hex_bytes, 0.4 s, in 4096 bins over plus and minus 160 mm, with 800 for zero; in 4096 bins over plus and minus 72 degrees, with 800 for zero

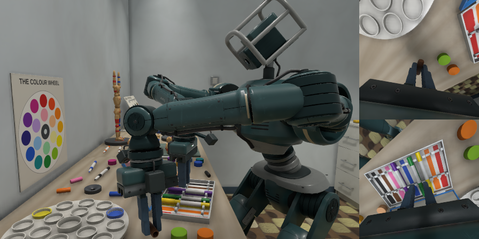R 15 264 649, 1 100 0, -35 0 -94, 23. L -54 270 434, 8 99 -13, 86 -1 51, 14. Base. Camera 331, 0 13 99, 100 -1 0

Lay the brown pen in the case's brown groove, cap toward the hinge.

5613FD57E8027FDB80BD68889217537A18836EDFF4800800800
